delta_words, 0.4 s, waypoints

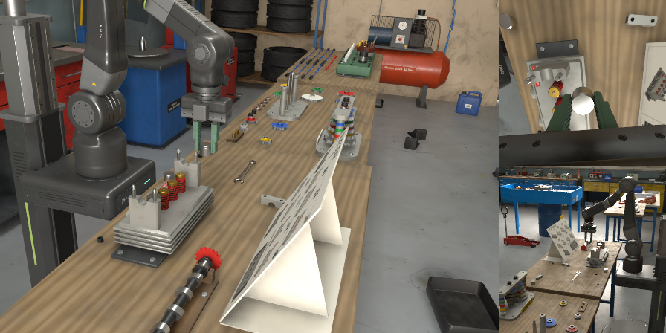R -84 396 1030, 0 100 1, 96 0 -28, 31. Base. Camera 1400, 2 40 92, 100 -5 0

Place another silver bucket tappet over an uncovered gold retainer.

R left 83 down 26 near 81 tipaway 0 close 10 B500500500
